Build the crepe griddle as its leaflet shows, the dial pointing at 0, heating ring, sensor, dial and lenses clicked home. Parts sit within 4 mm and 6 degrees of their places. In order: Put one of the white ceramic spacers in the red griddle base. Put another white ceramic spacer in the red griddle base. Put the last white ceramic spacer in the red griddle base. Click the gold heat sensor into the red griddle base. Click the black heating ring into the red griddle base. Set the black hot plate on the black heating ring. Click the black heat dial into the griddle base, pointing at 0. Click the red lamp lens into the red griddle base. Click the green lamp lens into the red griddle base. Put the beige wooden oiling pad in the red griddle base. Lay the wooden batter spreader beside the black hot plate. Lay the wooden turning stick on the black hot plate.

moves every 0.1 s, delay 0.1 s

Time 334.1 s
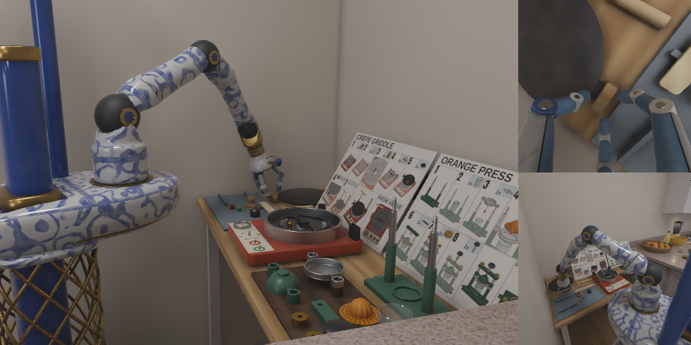C513 R513606643533594509410534474045t500470647i526515647m474515647e460489592

R501507500t500512500i489494500m511493500
Rt500504498i495496497m506495497
Rt500515492i483489489m518488488
R501502500t500525484i473482478m528481476
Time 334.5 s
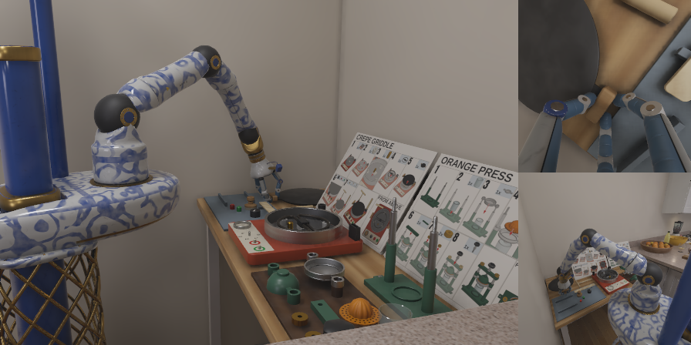C513 R514610643533594509409534475025t500478648i516512646m484512647e461492593

Rt500527483i473482478m528481476
R500501500t500528484i479482482m522481482
R499499499
R496490497499500504500m520481483
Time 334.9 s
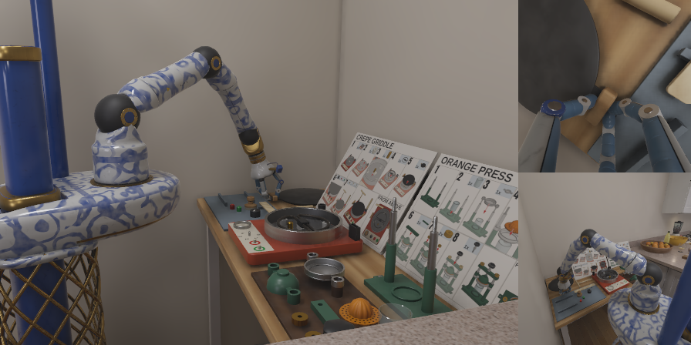C513 R514611643533594509409534476013t500480645i506510641m495510641e461492593

R492477494498500509500
R488462491496500513500
R485453490495500516500
R484447489495500518500
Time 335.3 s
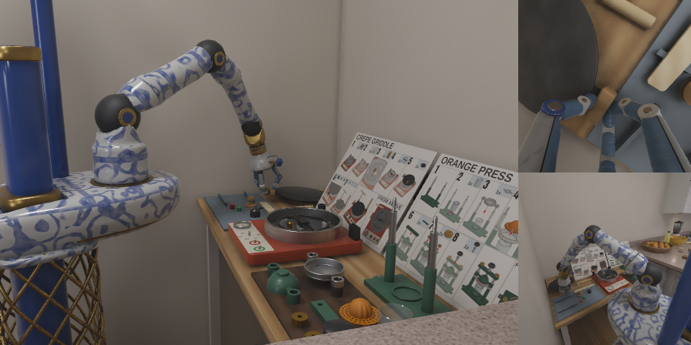C513 R510602641522597506406523475012t500479646i506509641m496510641e465487586

R484446488495500519500
R484448488495500519500
R484450489495500518500
R484453489495500518500
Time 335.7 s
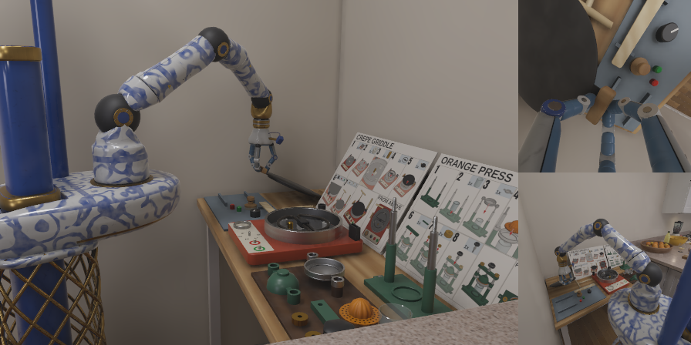C513 R502580635495600499404494474012t500479646i507508641m496509641e468480575

R483455488495500519500
R485458488495501519500
R487460487495502517500
R491457483497505512500
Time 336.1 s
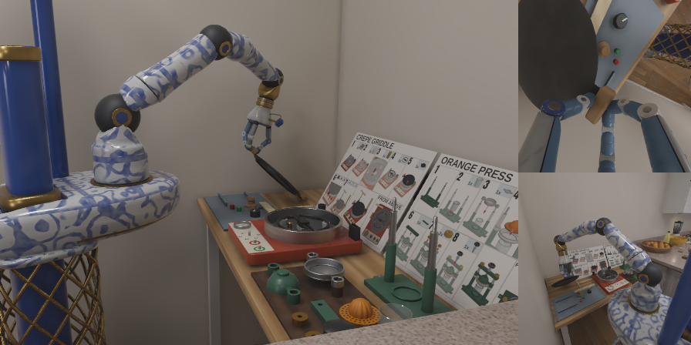C513 R493559629464593491410463477012t500478647i507507641m496508641e471480570

R496451478498508506500
R501448473499511501500t500532482i480485484
R505450471500514499500
R510462468501517498500
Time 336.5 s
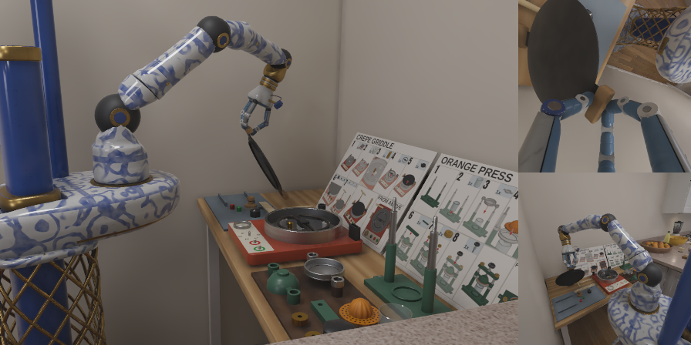C513 R491541621455589493412454487012t500476648i507506640m496507640e469473563

R514474466500518498500
R517484466500519498500
R519491466500519498500
R519494466499519499500
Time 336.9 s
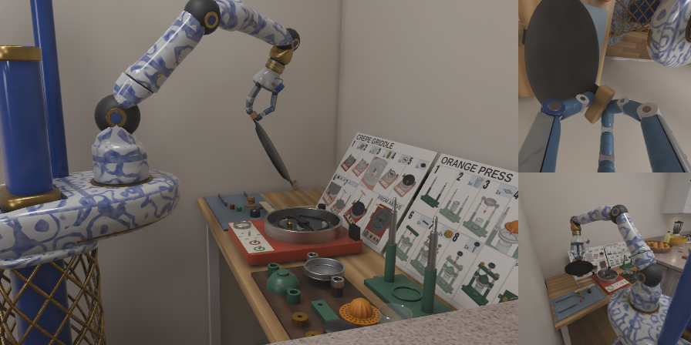C513 R498530605456589508412455515012t500476648i507507641m496507640e463462548

R519496467499518498500
R519498467499518498500
R519497467500519498500
R519497466499519498500
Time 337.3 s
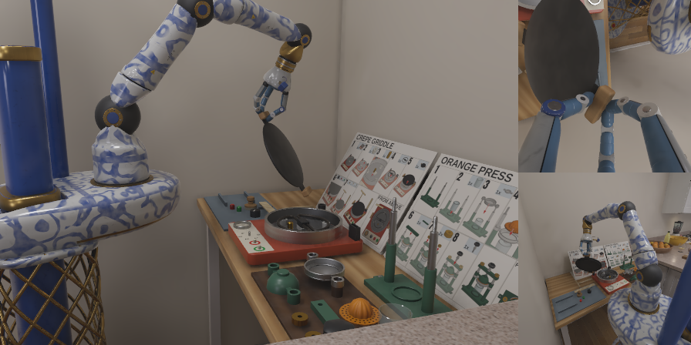C513 R505529592459589518418455536012t500476648i507507641m496507640e461460542

R519498466499519498500
R519498467499519498500
R519498467499518498500
R518497468499518498500
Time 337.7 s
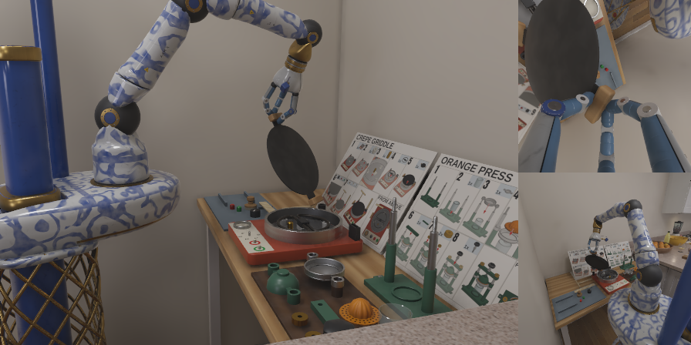C513 R514529578466589529433455559012t500476648i507507641m496507640e459458535

R518498467498519498500
R518498467498519498500
R518499466499519498500
R518505465499519498500
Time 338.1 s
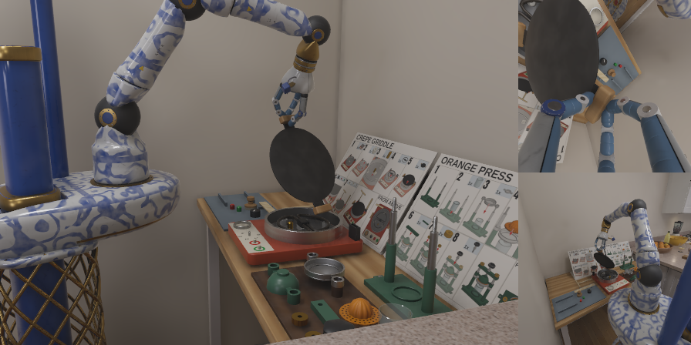C513 R522529564476590537452456576012t500476648i507507641m496507640e458457529

R517511466498518499500
R513516472498513499500
R507518480498508499500
R503511490498504499500e503503500
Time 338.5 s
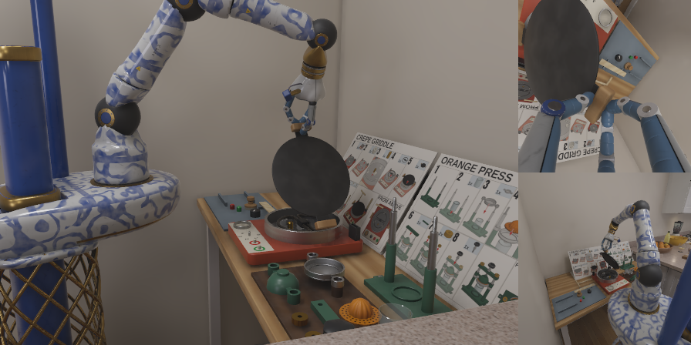C513 R529534550487590542472456585012t500476648i507507641m496507640e459459524

Re501501503
hold
hold
hold
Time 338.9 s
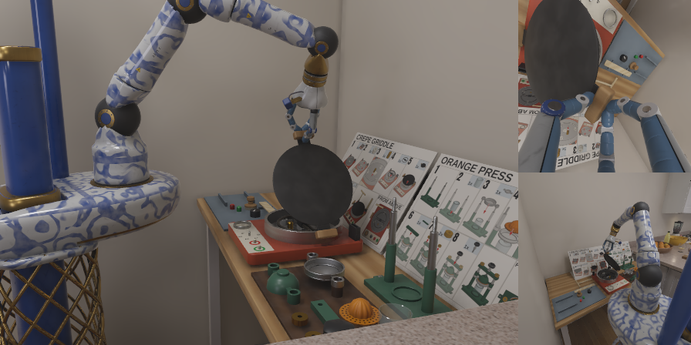C513 R530538547488590543475456586012t500476648i507507641m496507640e460460523

hold
R498497500
hold
hold
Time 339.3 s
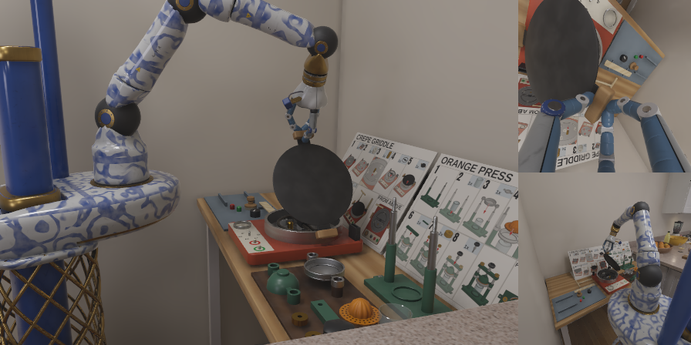C513 R530538547488590543475456586012t500476648i507507641m496507640e460460524

hold
R498505506494501499500
R495514514490503498500
R493522524486503497500
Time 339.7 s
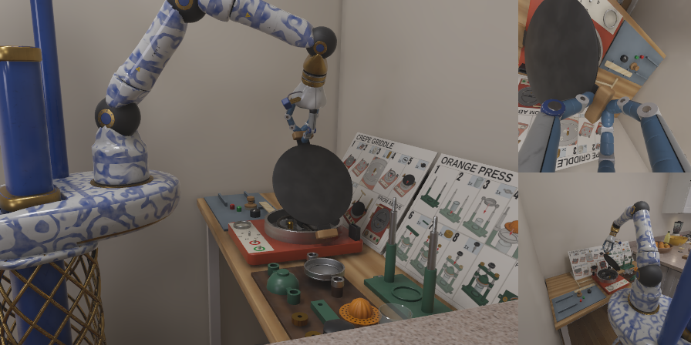C513 R530539548489591540476458588012t500476648i507507641m496507640e459459525

R491528530483503496500
R490532533481502494500
R489534533480501494500
R490536531481500494500
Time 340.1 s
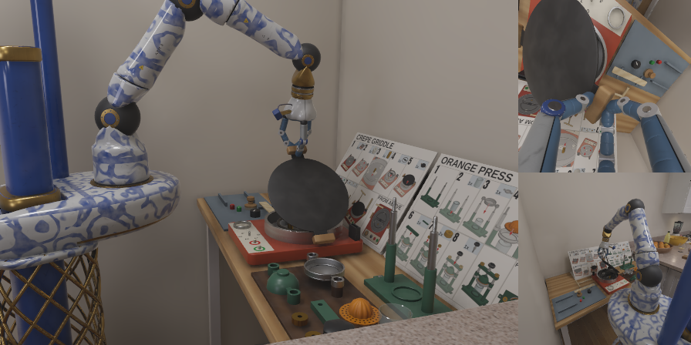C513 R527553560495598520478480595012t500476648i507507641m496507640e458457535

R492538527481500494500
R493538522481500494500
R493539518481500494500
R495540514481500494500
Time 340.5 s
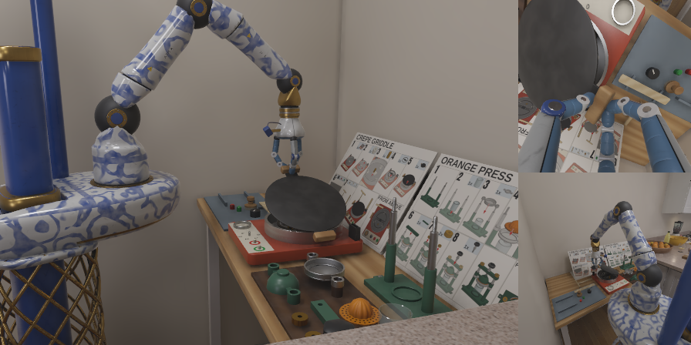C513 R524570571502600493478508597012t500477648i507507641m496508641e461461551

R497539510482499494500
R498531505485499495500
R498523502488500496500
R499518500491500497500e501517524
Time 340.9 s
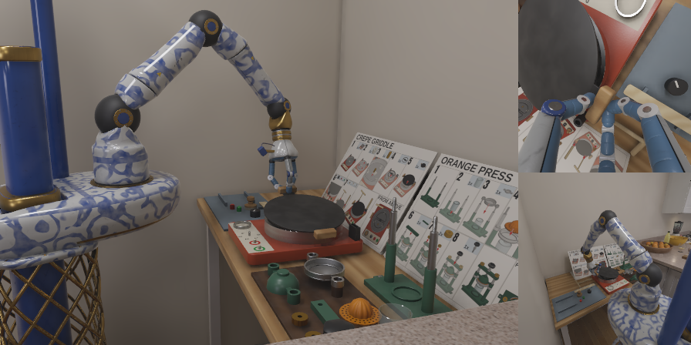C513 R522588576510594467479535591012t500478647i507508641m496509641e464474572

R499515500492500498500e500515520
R499512500493500498500e500513516
R499508500495500498500e499510513
R500504500e499505508
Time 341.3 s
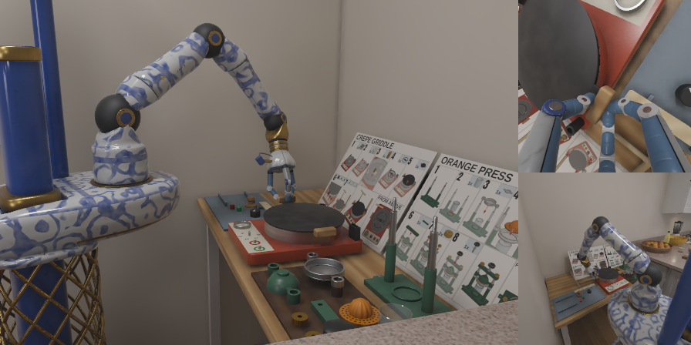C513 R522594576512590458481544588012t500478647i507508641m496509641e465478577

R500500499498500499500e499502503
Re499500501
hold
R500500499501500501500t500529483i480485484m518483484
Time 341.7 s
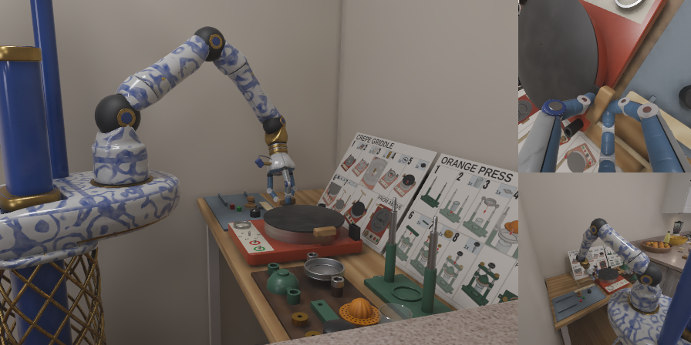C513 R522595576513589456481546587012t500478647i507508641m496509641e465480579

Rt500520488i489490491m509488491
Rt500502496i507501501m490499501
Rt500489499i521509505m476507505
Rt500487500i524510506m473509506
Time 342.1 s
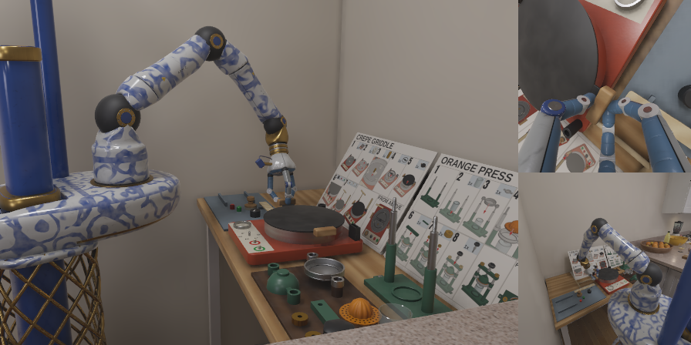C513 R522595576512590457481544588013t500478646i507509641m495509641e465480578

Rt500487501i525510505m474510505
Rt500494501i511504502m481506503
Rt500499500i502500500m492502501
Rm502498500
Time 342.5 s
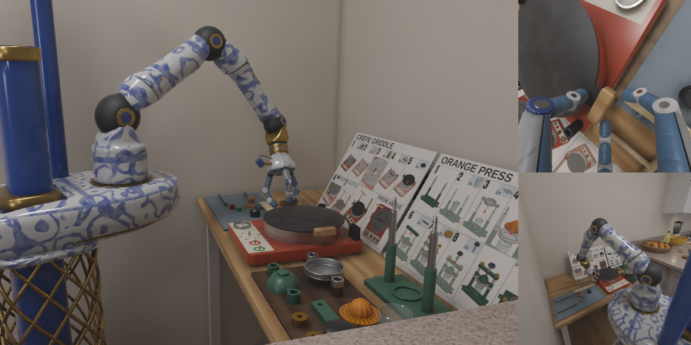C513 R522595576512589457481545587060t500464647i533519647m465520647e465480578

Rm506498499
Rt500501500
R500498500m503499500
R500496500
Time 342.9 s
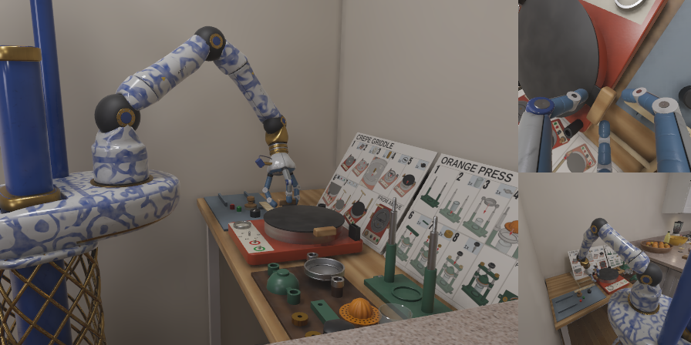C513 R522595576512589457481545587055t500465646i530518647m469518647e465480578

R500490500
R499485500500501499500
R497487501503507498500
R494492503506513497500
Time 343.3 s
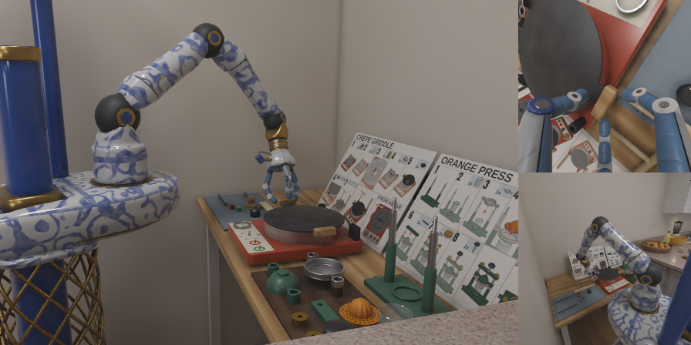C513 R522590576513590457483544588053t500466646i530518647m470517647e463476577

R491497506507517495500
R488500509508520494500e492494502
R486503511509522495500e492495502
R486504510510522495500
